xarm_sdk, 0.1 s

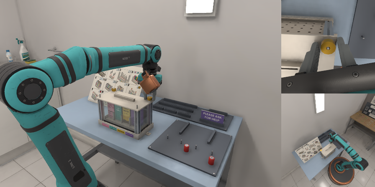R 433 -110 999, 0 0 -100, 9 -100 0, 34. Base. Camera -402 -427 1377, 85 37 -37, 40 -92 -1
arm.set_servo_cartesian([433.1, -110.3, 998.7, -179.8, 0.0, 5.0])
arm.set_gripper_position(265)
base.move(0.0, 0.0, 0.0)

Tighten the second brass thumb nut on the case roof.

arm.set_servo_cartesian([433.4, -109.8, 998.2, -179.8, 0.0, 38.3])
base.move(0.1, 0.1, 0.0)
